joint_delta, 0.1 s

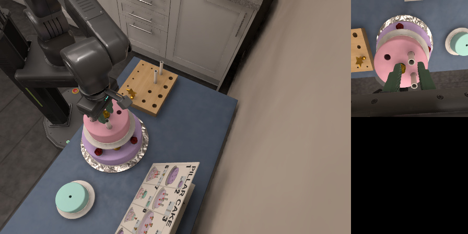R joints 53 29 76 0 75 -23, 309 -442 303, 0 0 -100, -50 -87 0, 29. Torso joints 432. Base. Camera 427 -753 869, 14 46 -88, 99 -9 11

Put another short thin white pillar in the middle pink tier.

R458474534500493542500 B500500500
